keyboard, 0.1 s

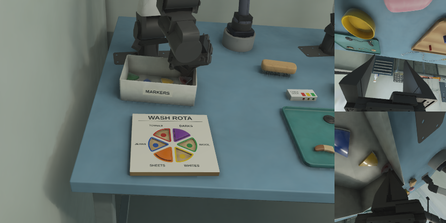R 75 458 728, 46 84 29, 15 -39 91, 0. L 628 363 716, -4 77 -64, 100 -1 -7, 75. Camera 484, 4 63 78, 100 -7 0

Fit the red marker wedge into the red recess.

R> f2 w1
